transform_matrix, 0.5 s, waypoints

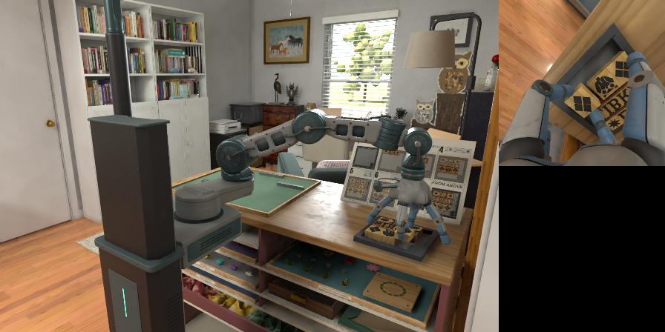R 350 -545 59, 0 1 -100, 100 -9 0, 46, tips 0 -31 157, 105 0 152, 0 33 157, -105 0 152. Base. Camera -655 -725 500, 78 57 -26, 59 -81 -1
matrix: 0.086 0.996 0.000 0.350 0.996 -0.086 0.008 -0.545 0.008 -0.001 -1.000 0.059; gripper: 0.046; thumb: 0.000 -0.031 0.157; index: 0.105 0.000 0.152; middle: 0.000 0.033 0.157; ring: -0.105 0.000 0.152
base: 0.000 0.000 0.000

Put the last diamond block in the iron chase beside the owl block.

matrix: 0.085 0.996 0.001 0.350 0.996 -0.085 0.004 -0.545 0.005 0.001 -1.000 0.052; gripper: 0.031; thumb: 0.000 -0.027 0.156; middle: 0.000 0.025 0.155; ring: -0.104 0.000 0.152
base: 0.000 0.000 0.001
